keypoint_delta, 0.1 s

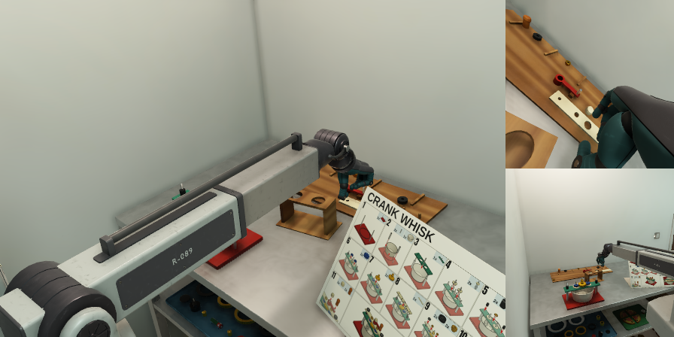R 189 738 1188, -1 100 0, 67 1 74, 21, tips 17 20 106, 17 76 105, 6 36 87, -9 31 78, -19 32 71. Base. Camera 1701, -5 47 88, 99 11 0

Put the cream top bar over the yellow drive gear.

R547521513496501500506500503t500500500m500500500r500501500l500500500 B500500500
